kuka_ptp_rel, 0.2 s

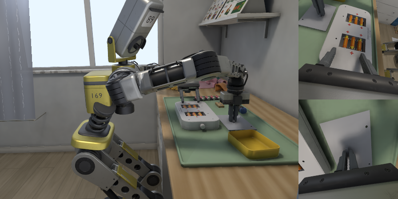R joints 109 17 -114 75 113 -78 -37, 516 -79 27, 0 0 -100, 100 -1 0, 7. L joints 69 66 -66 122 117 -59 -44, 366 112 63, 0 -76 -65, -100 0 0, 70. Torso joints 232. Base. Camera 136 -999 383, 1 96 -27, 100 -2 -2

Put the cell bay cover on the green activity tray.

R: PTP_REL {A1 -0.06, A2 0.08, A3 -0.03, A4 0.24, A5 -0.12, A6 0.11, A7 0.13}
R: GRIP(24.0)
